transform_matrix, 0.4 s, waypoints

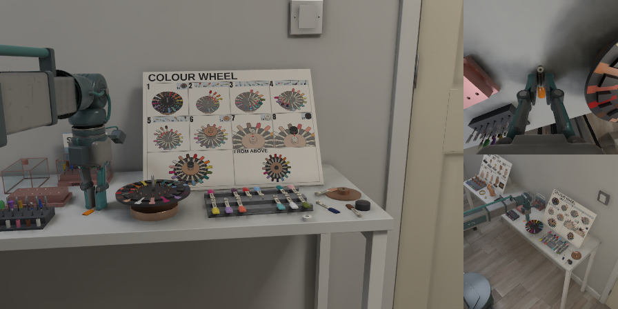R 684 -116 15, 0 0 -100, -42 -91 0, 13. Base. Camera -156 -327 323, 96 -9 -25, -9 -100 -1
matrix: 0.907 -0.421 0.003 0.684 -0.421 -0.907 -0.001 -0.116 0.003 -0.001 -1.000 0.015; gripper: 0.013
base: 0.000 0.000 0.000

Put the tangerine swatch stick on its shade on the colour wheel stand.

matrix: 0.906 -0.423 0.003 0.685 -0.423 -0.906 -0.001 -0.116 0.003 -0.001 -1.000 0.014; gripper: 0.007
